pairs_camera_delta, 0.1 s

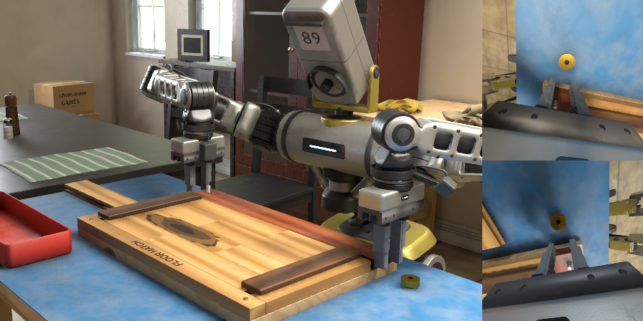R -94 65 1401, -2 97 25, 76 -15 64, 28. L 237 157 1030, 0 97 23, -75 15 -64, 28. Base. Camera 1287, 1 -97 -23

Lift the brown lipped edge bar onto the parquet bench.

R: position x=+4 y=-3 z=-5 rotation rx=-0.7 ry=+0.0 rz=-0.6 | L: position x=-4 y=-5 z=+4 rotation rx=+0.6 ry=+0.0 rz=+0.5 | base forward=+0 left=+0 turn_left=+0.0
